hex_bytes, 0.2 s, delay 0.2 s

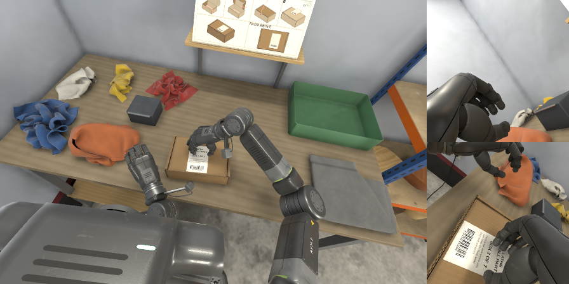R -3 631 373, 0 100 1, -98 0 18, 40, tips 15 20 124, 21 74 125, 4 74 125, -12 74 122, -27 76 109. L -206 597 345, -44 46 77, 23 89 -40, 19, tips 15 -30 124, 21 -64 125, 4 -63 125, -12 -64 121, -28 -66 109. Base. Camera 734, 5 83 55, 100 -6 0

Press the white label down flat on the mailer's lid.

7FF80185480080080095A8008008008008008008008008008008008008008008008048017FE800800800CD5800800800800800800800800800800800800800800800800800800
